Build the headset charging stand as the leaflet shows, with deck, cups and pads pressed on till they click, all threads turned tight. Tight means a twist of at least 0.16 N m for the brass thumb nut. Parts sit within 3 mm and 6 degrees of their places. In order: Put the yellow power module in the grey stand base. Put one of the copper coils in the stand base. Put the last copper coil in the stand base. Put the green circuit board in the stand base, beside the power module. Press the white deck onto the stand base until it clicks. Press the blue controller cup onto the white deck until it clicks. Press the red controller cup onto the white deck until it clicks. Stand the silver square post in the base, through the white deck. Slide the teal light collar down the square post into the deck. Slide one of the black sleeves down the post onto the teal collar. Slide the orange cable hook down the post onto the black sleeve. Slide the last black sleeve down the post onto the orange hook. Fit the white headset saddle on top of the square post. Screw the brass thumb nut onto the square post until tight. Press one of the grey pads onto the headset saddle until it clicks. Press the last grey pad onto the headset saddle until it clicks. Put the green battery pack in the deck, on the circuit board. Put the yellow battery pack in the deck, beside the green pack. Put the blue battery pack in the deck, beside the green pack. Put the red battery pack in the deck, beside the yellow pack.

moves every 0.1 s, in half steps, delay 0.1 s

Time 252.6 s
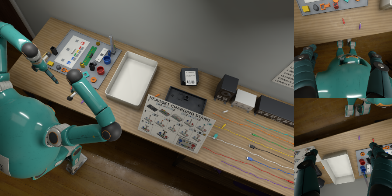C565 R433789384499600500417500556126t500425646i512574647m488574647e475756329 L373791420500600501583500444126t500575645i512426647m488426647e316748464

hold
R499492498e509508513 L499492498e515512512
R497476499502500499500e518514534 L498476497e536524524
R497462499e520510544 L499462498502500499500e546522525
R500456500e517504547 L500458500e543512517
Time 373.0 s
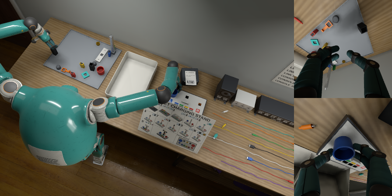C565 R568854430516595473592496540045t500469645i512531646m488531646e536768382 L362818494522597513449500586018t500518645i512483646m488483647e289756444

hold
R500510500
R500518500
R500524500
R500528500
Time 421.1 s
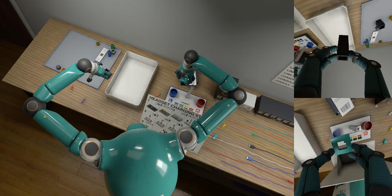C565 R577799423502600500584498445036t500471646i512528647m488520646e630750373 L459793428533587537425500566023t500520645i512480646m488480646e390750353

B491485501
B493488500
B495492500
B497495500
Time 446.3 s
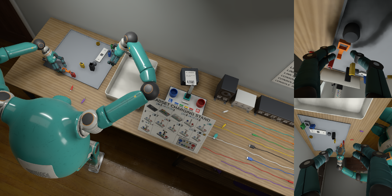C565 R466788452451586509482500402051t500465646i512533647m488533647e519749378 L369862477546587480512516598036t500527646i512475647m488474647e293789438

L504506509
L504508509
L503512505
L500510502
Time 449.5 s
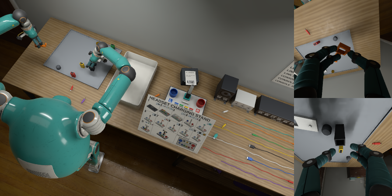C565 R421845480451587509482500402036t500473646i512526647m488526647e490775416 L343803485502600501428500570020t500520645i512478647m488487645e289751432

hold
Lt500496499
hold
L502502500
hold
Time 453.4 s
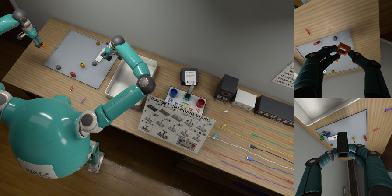C565 R462793466467588534429501430023t500480645i512520646m488520646e516744381 L343804485502600501429501570022t500521646i512479647m488485645e289751432

R574396471502534502500
R574398471502532502500
R560428476502526502500
R540478484500518502500
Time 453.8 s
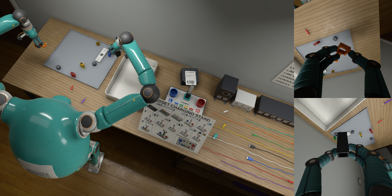C565 R477773459474587543415500448023t500480645i512520646m488520646e519740368 L343804485502600501429501570022t500521646i512479647m488485645e289751432

R523506493500510502500
R510508498
hold
L500498500500498500500
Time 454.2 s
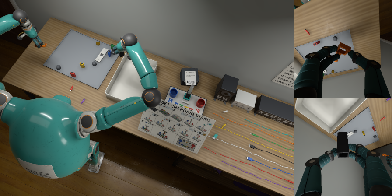C565 R480774458475586544412499452023t500480645i512520646m488520646e520741366 L343804485502600501429501570022t500521646i512479647m488485645e289751432

hold
hold
B501499498
B503496490
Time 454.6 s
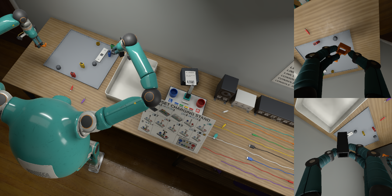C565 R480774458476587544412500452023t500480645i512520646m488520646e520741366 L343803485502600501428501569022t500521646i512479647m488485645e289751432

B505491480
R504502501 B508486469
B511481460
B513477450
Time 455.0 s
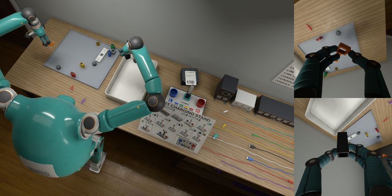C565 R495774452480587546408500460023t500480645i512520646m488520646e528741356 L361804490502600501434501575022t500521646i512479647m488485645e303751443

B514473442
L502500499 B516470434
B517467430
B518465425
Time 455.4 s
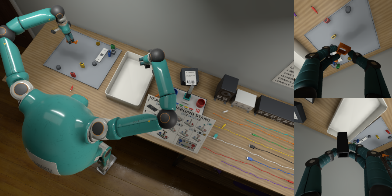C565 R527774434489586549402500478023t500480645i512520646m488520646e541741333 L403804497502600501450501586022t500521646i512479647m488485645e338751461

B519463421
B520463419
B519463420
B519463421
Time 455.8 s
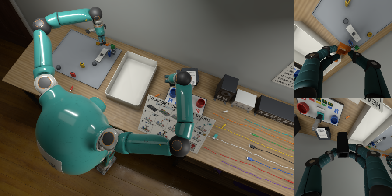C565 R563774402500586550400499502023t500480645i512520646m488520646e552741301 L457804493502600500472501596022t500521646i512479647m488485645e384751474

B518465425
B517467429
B516470435
B515473440
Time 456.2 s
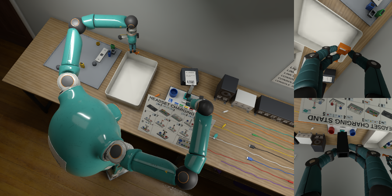C565 R587774367511586549403499523023t500480645i512520646m488520646e554741271 L504804478502600499493501600022t500521646i512479647m488485645e428751476

B513477448
B511480457
B508485468
B506490478
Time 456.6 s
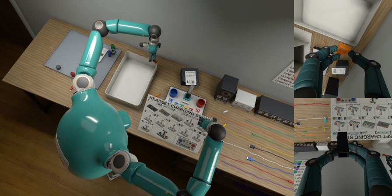C565 R598774343517586547407499536023t500480645i512520646m488520646e553741252 L530804465502600499507501600022t500521646i512479647m488485645e455751472

B503495488
hold
hold
hold
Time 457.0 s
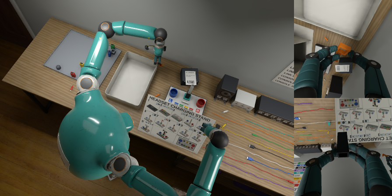C565 R599774339519586547407499538023t500480645i512520646m488520646e552741250 L533804463502600499509501600022t500521646i512479647m488485645e459751471

hold
hold
hold
hold
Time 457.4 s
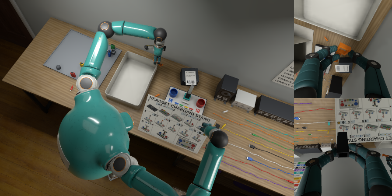C565 R599774339519587547407499538023t500480645i512520646m488520646e552741250 L534804462502600499509501600022t500521646i512479647m488485645e459751471

L517500489498498495500
L541500474497496489500
L564498459497496485500
L581498448494494481500
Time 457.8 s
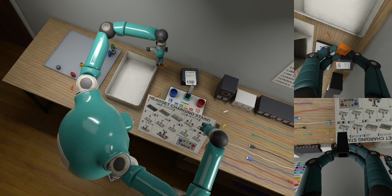C565 R599774339519587547407500538023t500480645i512520646m488520646e552741250 L542804457509600497507502600022t500521646i512479647m488485645e463751470

L591498441491492478500
L595498439492492476500
L598498438492492476500t500494499i500509498m500501500
L598498436491492475500t500493498i500509497
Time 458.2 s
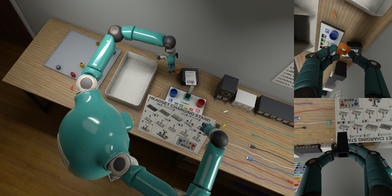C565 R599774339519587547407500538023t500480645i512520646m488520646e552741250 L563803444526596493501507600022t500521646i512479647m488485645e476754465

L598500438491492475500t500492498i500510497m500502500
L598500438491492475500i500511496m500502499e553510467
L594502441491492475500t500491497i500512496m500503499e552510464
L582508446491494478500t500492497m500502499
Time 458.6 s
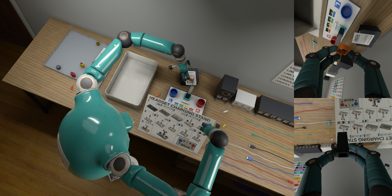C565 R599774339519587546407500538023t500480645i512520646m488520646e552741250 L584803431543590488497514599020t500520646i512479647m488487645e488756458

L554524465494496486500m500501500
L526540484497498492500t500493498i500510497
L509528496t500494499m500499501
Lt500497499i500508497m500497501
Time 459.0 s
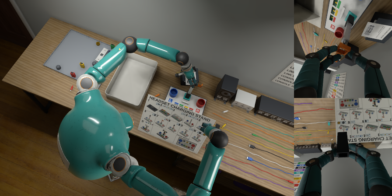C565 R599774339519587547407499538023t500480645i512520646m488520646e552741250 L592809426549586486497517598020t500520646i512479647m488488645e492761455

Lt500497499i500507498m500496501
Lt500497499i500506498
L500502500
Lt500495499i500507498
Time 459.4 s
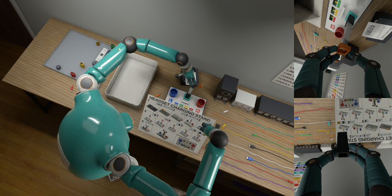C565 R599774339519586547407499538023t500480645i512520646m488520646e552741250 L592808426549586487497517598023t500521646i512479647m488484646e492760455

L499502502
hold
hold
hold
L500510500501498498500
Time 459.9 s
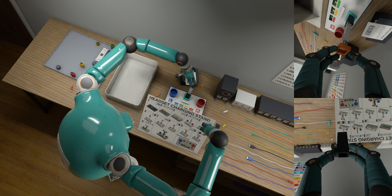C565 R599774339519586547407499538023t500480645i512520646m488520646e552741250 L592809426549586487497517598023t500521646i512479647m488484646e492761455

L498520499502498496500
L498522499
L498516499
hold
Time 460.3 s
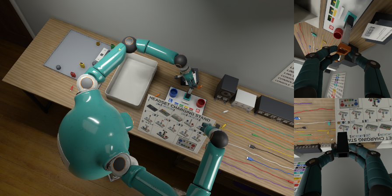C565 R599774339519587547407499538023t500480645i512520646m488520646e552741250 L592813426551585488496516599023t500521646i512479647m488484646e492762456

L500502500
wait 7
L501500498
L501504498
L500508500
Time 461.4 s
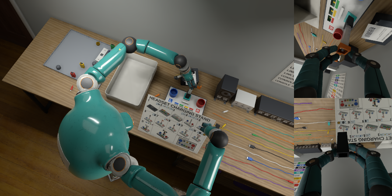C565 R599774339519586547407499538023t500480645i512520646m488520646e552741250 L592813426551585488496517599023t500521646i512479647m488484646e492762456

L500512500
L500508500
L500504500
hold
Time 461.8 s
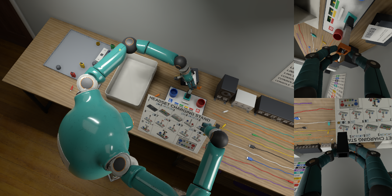C565 R599774339519586547407499538023t500480645i512520646m488520646e552741250 L592815426551585488496517599023t500521646i512479647m488484646e492763456

hold
L500522500
L500544500
L497566501
L499574502
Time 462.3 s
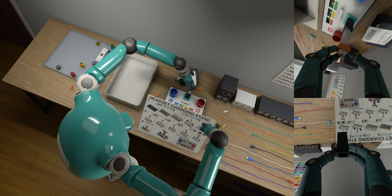C565 R599774339519587547407499538023t500480645i512520646m488520646e552741250 L592821426551585488496517599023t500521646i512479647m488484646e492767456

L500570500t500495498m500501499
L500554500t500494498i500508498m500502499
L498538499t500493497m500503499
L498528499i500509498m500502500
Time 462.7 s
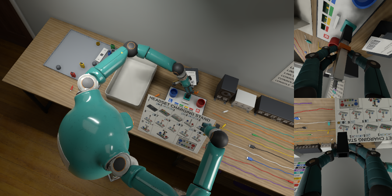C565 R599774339519586547407499538023t500480645i512520646m488520646e552741250 L592835426551585488496517599022t500521646i512479647m488484645e493774456

L500514500i500509497
Lt500494498i500510497
hold
hold
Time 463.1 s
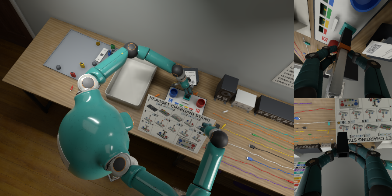C565 R599774339519586547407499538023t500480645i512520646m488520646e552741250 L592837426551585488496516599021t500520645i512479647m488485646e493775456

Lt500497499i500505499
Lt500499500i500501500m500500499
Lt500501500i500498500m500498500
Lt500503500i500497500m500497500
Lt500504500i500496500m500496501
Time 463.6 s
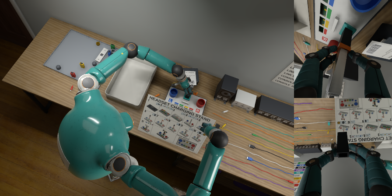C565 R599774339519587547407499538023t500480645i512520646m488520646e552741250 L592837426551585488496516599024t500522645i512477647m488484645e493775456

L500500500t500506500i500495500m500491501
Lt500504500i500498500
Lm500494500
Lm500497500
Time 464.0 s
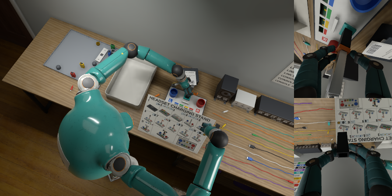C565 R599774339519586547407499538023t500480645i512520646m488520646e552741250 L592837426551585488496516599036t500527646i512473647m488476647e493775456

Lm500498500
L497492501
L489480503
R498502512 L479460505
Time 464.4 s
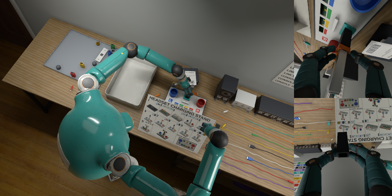C565 R599774339519586547407499538023t500480645i512520646m488520646e552741250 L591835426551585488496516599037t500528645i512473647m488474646e492774457

R497508537 L471442508
R495514567 L457436518500498504500e464454526
R492520593 L437446535498494512500e453452530
R490522610 L420466551499492520500
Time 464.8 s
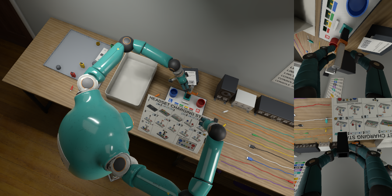C565 R598777353518587546407499538023t500480645i512520646m488520646e557739259 L581823430548587489493516598037t500528645i512473647m488474646e484765463

R488522618 L409488559499490524500
R489528621 L400506563500488527500
R489526621e522494606 L399510565501486528500
R488524622 L398510566501486528500
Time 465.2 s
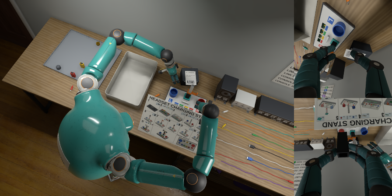C565 R596782379518587546407499538023t500480645i512520646m488520646e564738281 L560823444532594492482514597037t500528645i512473647m488474646e470760470

R488524622 L399510565502486526500
R488528622 L397512564504486527500
R489524621 L399510565504486527500
R490524619 L402512564504486527500
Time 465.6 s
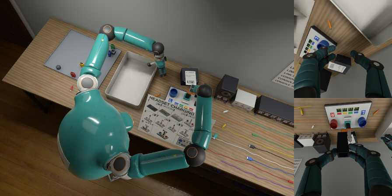C565 R593788405518587546407499538023t500480645i512520646m488520646e564740307 L537825458514599497469507595037t500528645i512473647m488474646e457758474

R489528616 L405516561505488525500
R490534589 L427524545503490520500e463496506
R494544551501498498500 L457538527502494513500e485504503
R501540519 L482536509e496508503
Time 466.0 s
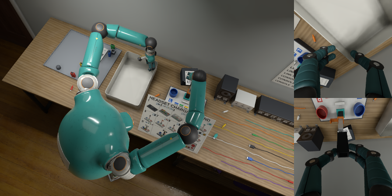C565 R591796424518587546407499537023t500480645i512520646m488520646e561747326 L521831468501600500462500592037t500528645i512473647m488474646e449758475

L496518500
R500502500 L500502500
hold
hold
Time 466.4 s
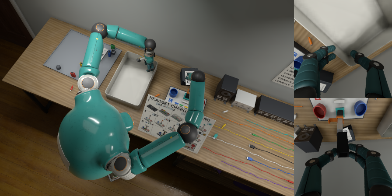C565 R592798425518587547407499537023t500480645i512520646m488520646e561748326 L520833468500600500462500592037t500528645i512473647m488474646e449758475

hold
R506506497502502501500
R513510493504504500500
R511516492t500512496
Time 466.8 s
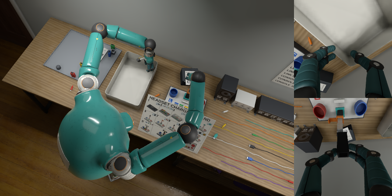C565 R593799424519586548408499538023t500480645i512520646m488520646e562749325 L520833468500600500462500592037t500528645i512473647m488474646e449759475

R506518497
R503518499
R500514500
hold
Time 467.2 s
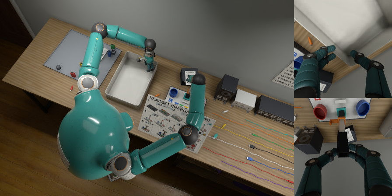C565 R594803424519586548408499539023t500480645i512520646m488520646e563751325 L520833468500600500462500592037t500528645i512473647m488474646e449759475

R500502500
hold
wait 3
R499500502
R499502502
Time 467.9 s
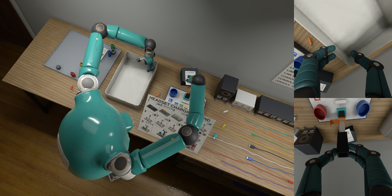C565 R594803424519586548408499539023t500480645i512520646m488520646e563751325 L520833468500600500462500592037t500528645i512473647m488474646e449759475

R499508502
R500514500
R500512500
hold
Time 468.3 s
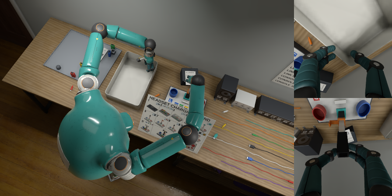C565 R594805424519586548408499539023t500480645i512520646m488520646e563752325 L520833468500600500462500592037t500528645i512473647m488474646e449759475

hold
R500518500
R500536500e502510501
R500554500e504518502
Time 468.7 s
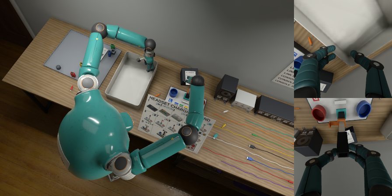C565 R594809424519586548408499539023t500480645i512520646m488520646e563753325 L520833468500600500462500592037t500528645i512473647m488474646e449759475

R500558500e505524503
R501558498e505526503
R500544500
R500532500
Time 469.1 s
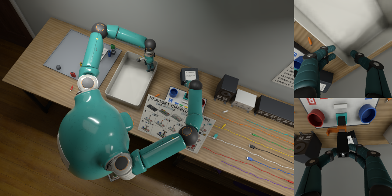C565 R594820424519586548408499539023t500480645i512520646m488520646e564758326 L520833468500600500462500592037t500528645i512473647m488474646e449758475

R500522500
R500510500
hold
hold
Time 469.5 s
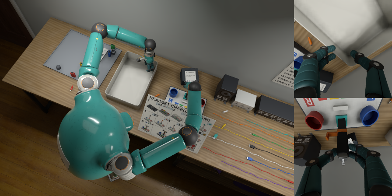C565 R594823424519586548408499539023t500480645i512520646m488520646e564759326 L520833468500600500462500592037t500528645i512473647m488474646e449758475

Rt500509497i500492497m500492497
Rt500503499i500497499m500497499
R500500500t500499500i500501500m500501500
Rt500498500i500502500m500502500
Rt500497500i500503500m500503500
Rt500497500i500504500m500504500
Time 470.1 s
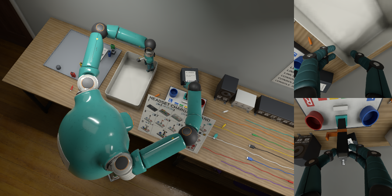C565 R594823424519586548408499539027t500477645i512521646m488522646e564759326 L520833468500600500462500592037t500528645i512473647m488474646e449758475

hold
Rt500498500
R499498497
R497486492
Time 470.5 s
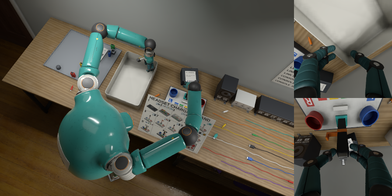C565 R594823424519586548408499539034t500474645i512525646m488525647e564759326 L520833468500600500462500592037t500528645i512473647m488474646e449758475

R493470483
R489452469499502502500
R483438455495506504500 L500500500
R472432432488516514500
